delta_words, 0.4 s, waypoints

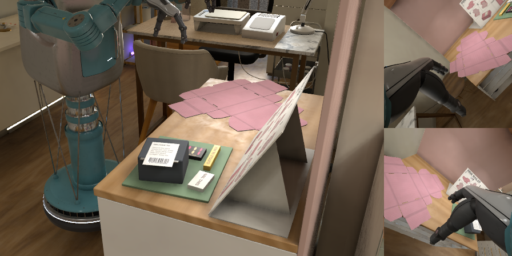R -72 397 1412, 0 100 0, 85 0 -52, 96, tips 15 -12 123, 21 106 124, 4 106 125. L 32 379 1782, 0 100 0, -85 0 52, 96, tips 15 12 123, 21 -106 124, 4 -106 125. Base. Camera 1486, 0 47 88, 100 -1 0

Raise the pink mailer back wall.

R right 1 tipaway 0 L right 1 tipaway 0 B576558569
